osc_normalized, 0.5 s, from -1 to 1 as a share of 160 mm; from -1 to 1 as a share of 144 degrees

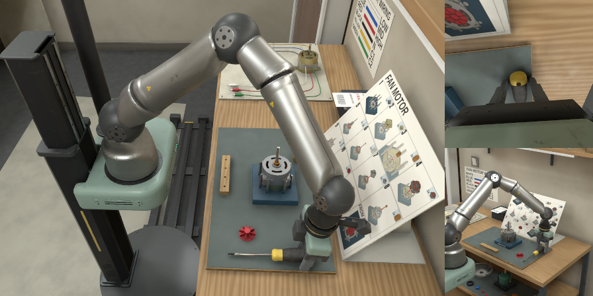R 497 -269 29, -11 0 -99, -2 -100 0, 47. Base. Camera 342 -717 802, -5 72 -69, 100 5 -2

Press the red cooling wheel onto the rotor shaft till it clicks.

[0.009, -0.004, 0.085, 0.000, 0.000, 0.000, 0.14, 0.000, 0.000, 0.000]
